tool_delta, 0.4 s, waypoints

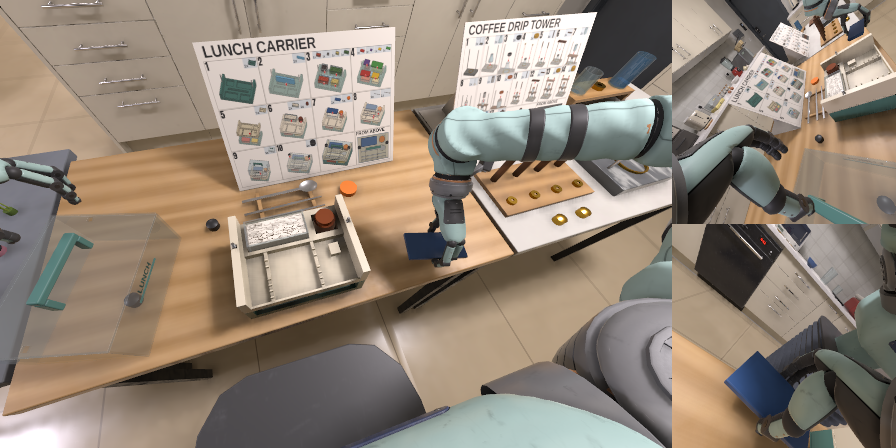R 223 428 213, 0 100 1, 6 1 -100, 51, tips 12 6 105, 18 69 106, 3 70 105. L -368 298 175, 0 100 0, -52 0 -85, 61, tips 13 -3 104, 18 -76 105, 3 -76 106. Base. Camera 511, 5 86 51, 100 -6 0

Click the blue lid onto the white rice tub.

R497499477500500535485t501521498i499487498m500494499 L500500500500500500499t500500500i500500500m500500500 B500500500
